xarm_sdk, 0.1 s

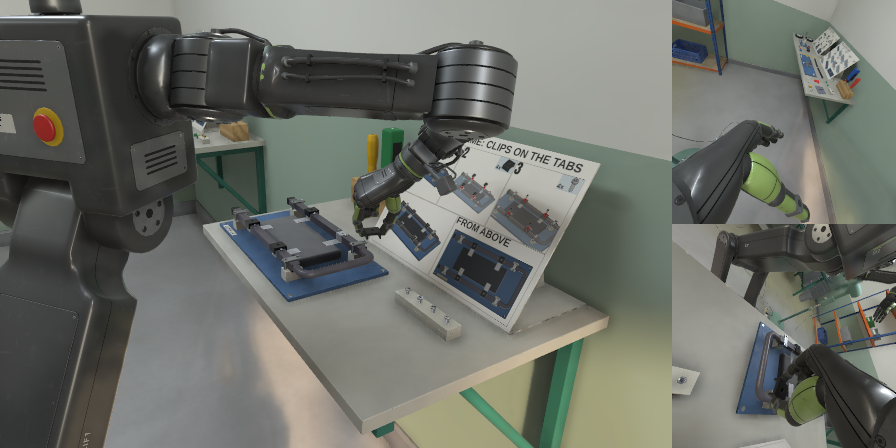R 316 -353 105, 31 17 -93, -48 88 0, 12, tips 15 27 124, 15 64 125, 7 45 63, -10 42 56, -22 42 51. L 331 480 369, 57 -50 -65, -45 -85 26, 96, tips 15 12 123, 21 -106 124, 4 -106 125, -13 -107 122, -28 -104 102. Base. Camera -515 -598 467, 87 33 -37, 36 -93 0
right.set_servo_cartesian([316.5, -353.2, 105.2, -179.8, 20.8, -151.3])
right.set_gripper_position(110)
right.move_thumb(15.1, 26.9, 124.1)
right.move_index(15.0, 64.2, 125.4)
right.move_middle(6.8, 44.6, 63.1)
right.move_ring(-10.1, 42.3, 56.1)
right.move_little(-22.0, 41.8, 51.0)
left.set_servo_cartesian([331.4, 480.1, 368.5, 157.7, -45.8, -11.5])
left.set_gripper_position(850)
left.move_thumb(15.0, 12.0, 123.1)
left.move_index(21.1, -105.6, 124.2)
left.move_middle(4.0, -106.2, 125.3)
left.move_ring(-12.6, -106.9, 121.5)
left.move_little(-28.2, -104.4, 102.2)
base.move(0.0, 0.0, 0.0)

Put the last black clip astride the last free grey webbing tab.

right.set_servo_cartesian([348.0, -324.1, 102.6, -179.8, 20.8, -141.8])
right.set_gripper_position(0)
right.move_thumb(16.1, 40.8, 120.4)
right.move_index(17.0, 49.4, 120.5)
right.move_middle(6.8, 44.7, 63.0)
right.move_ring(-10.6, 41.8, 56.7)
right.move_little(-21.2, 40.9, 51.7)
left.set_servo_cartesian([331.5, 480.2, 368.4, 157.7, -45.8, -11.5])
base.move(-0.1, 0.0, 0.0)
